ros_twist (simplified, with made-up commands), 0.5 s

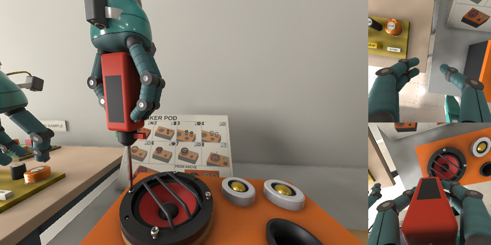R 384 118 282, -1 1 -100, -17 -98 -1, 35, tips 0 -26 145, 12 26 146, -12 27 146. L 388 325 200, 29 6 -95, 8 -100 -4, 40, tips 0 29 146, 12 -28 147, -12 -28 147. Base. Camera 199 9 292, 98 9 -15, 10 -100 0

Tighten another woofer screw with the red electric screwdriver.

right_twist: {linear: {x: -0.003, y: -0.004, z: 0.060}, angular: {x: -0.01, y: -0.02, z: 0.19}}
right_gripper: {position: 0.020}
right_thumb: {thumb_x: 0.000, thumb_y: 0.000, thumb_z: 0.000}
right_index: {index_x: 0.000, index_y: 0.000, index_z: 0.000}
right_middle: {middle_x: 0.000, middle_y: 0.000, middle_z: 0.000}
left_twist: {linear: {x: 0.000, y: 0.000, z: 0.000}, angular: {x: 0.00, y: 0.00, z: 0.00}}
left_gripper: {position: 0.040}
left_thumb: {thumb_x: 0.000, thumb_y: 0.000, thumb_z: 0.000}
left_index: {index_x: 0.000, index_y: 0.000, index_z: 0.000}
left_middle: {middle_x: 0.000, middle_y: 0.000, middle_z: 0.000}
cmd_vel: {linear: {x: 0.000, y: 0.000}, angular: {z: 0.000}}
